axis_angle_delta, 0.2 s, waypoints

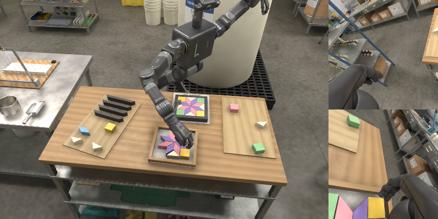R 526 -618 101, 0 0 -100, 98 22 0, 47, tips 14 16 124, 24 78 126, 6 78 125, -10 41 66, -22 39 59. L 265 288 452, 0 0 -100, -100 0 0, 96, tips 15 12 123, 21 -106 124, 4 -106 125, -13 -107 122, -28 -104 102. Base. Camera 1071 -1229 1100, -54 48 -69, 67 74 -1

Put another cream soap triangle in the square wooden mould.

right position: 1.4 5.9 0.1; rotation: 0.03 0.02 1.00 10.5; gripper: 4.8; thumb: 0.0 0.0 0.0; index: 0.0 0.1 0.0; ring: 0.0 0.0 -0.1; little: 0.0 -0.1 0.0
left position: 0.1 0.0 0.0
base: 0.0 0.0 0.0
